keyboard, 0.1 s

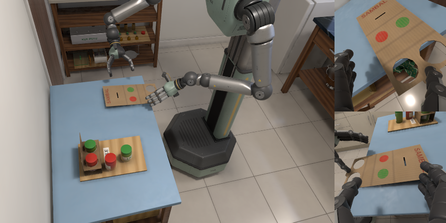R -155 1116 1251, 29 45 -84, -95 11 -28, 108, tips 0 -64 145, 23 62 146, 0 62 146, -23 62 146. L 38 1168 1121, -78 62 0, 29 36 89, 126, tips 0 76 145, 23 -74 147, 0 -74 147, -23 -74 147. Base. Camera 2007, 7 75 65, 100 -9 0

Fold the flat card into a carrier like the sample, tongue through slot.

R> x1 L> a2 f6 k1 j1
